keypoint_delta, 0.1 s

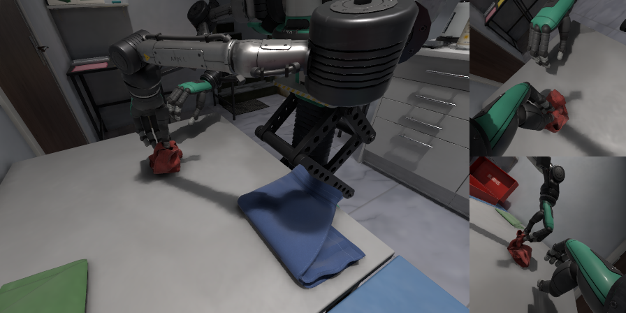R -165 262 593, -38 82 -44, -54 -58 -61, 41, tips 14 19 124, 21 74 125, 4 74 125, -13 75 122, -27 77 110. L -184 263 455, 10 97 -21, 44 -23 -87, 0, tips 13 -38 125, 22 -51 126, 5 -52 126, -12 -47 122, -28 -49 109. Base. Camera 487, -3 57 82, 100 5 0

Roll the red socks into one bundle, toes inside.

R500500500503503503498497497t500500500i500500500m500501500r500500500l500500500 L493504511504496491504497490t506466483i497520491m500509495r500500500l500499500 B500500500
